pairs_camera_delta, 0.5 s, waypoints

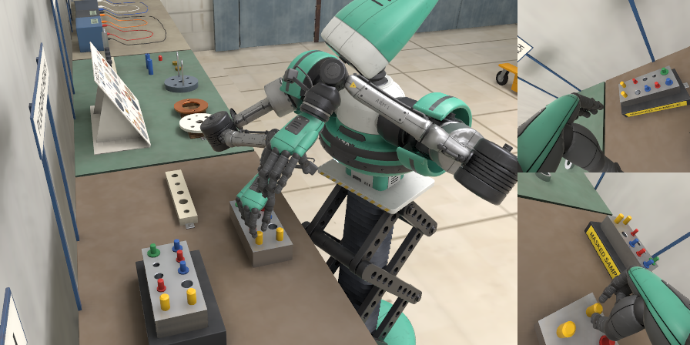R 0 141 1290, -1 86 50, -62 39 -68, 10, tips 17 29 124, 16 63 126, 6 45 63, -10 42 56, -22 42 51. L 52 12 1041, 0 86 52, 77 -33 55, 96, tips 15 12 123, 21 -106 124, 4 -106 125, -13 -107 122, -28 -104 102. Base. Camera 880, 0 -86 -52

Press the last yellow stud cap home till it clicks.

R: position x=-12 y=+2 z=-19 rotation rx=+0.1 ry=+0.0 rz=-0.1 grip=+6 thumb thumb_x=-1 thumb_y=-4 thumb_z=+0 index index_x=-1 index_y=+6 index_z=+0 middle middle_x=+0 middle_y=-2 middle_z=+9 ring ring_x=+0 ring_y=-2 ring_z=+6 little little_x=+1 little_y=-2 little_z=+6 | L: position x=+0 y=+0 z=+0 | base forward=+0 left=+0 turn_left=+0.0
